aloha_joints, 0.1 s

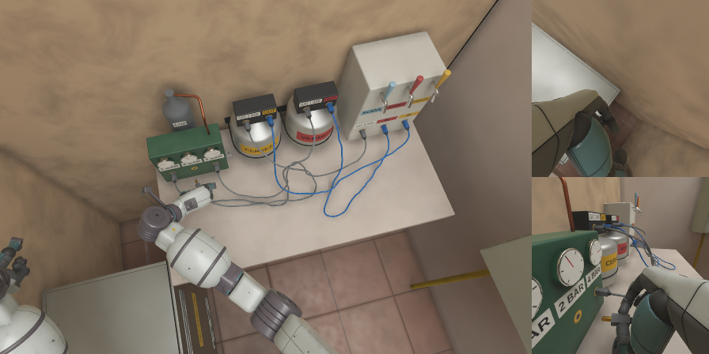R joints 49 -1 -18 63 -45 -105 129, 831 -260 72, 44 -34 -83, -44 -89 13, 3, tips 21 39 133, 28 69 134, 9 56 79. L joints 61 12 -12 80 17 -107 143, 896 230 304, 68 -44 -58, 28 -58 77, 16, tips 24 -32 133, 25 -84 135, 9 -54 93. Torso joints 560. Base. Camera 363 -176 1243, 29 -23 -93, -63 -78 0
[1.068, 0.215, -0.204, 1.394, 0.303, -1.873, 2.491, 0.14, 0.024, -0.032, 0.133, 0.025, -0.084, 0.135, 0.009, -0.054, 0.093, 0.853, -0.012, -0.319, 1.095, -0.778, -1.836, 2.247, 0.03, 0.021, 0.039, 0.133, 0.028, 0.069, 0.134, 0.009, 0.056, 0.079, 0.560, 0.000, 0.000, 0.000]

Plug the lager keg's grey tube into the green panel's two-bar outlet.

[1.066, 0.215, -0.204, 1.397, 0.303, -1.875, 2.491, 0.14, 0.024, -0.032, 0.133, 0.025, -0.084, 0.135, 0.009, -0.054, 0.093, 0.950, -0.011, -0.352, 0.906, -0.722, -1.823, 2.357, 0.00, 0.028, 0.062, 0.121, 0.031, 0.052, 0.123, 0.009, 0.056, 0.079, 0.560, 0.000, 0.000, 0.000]
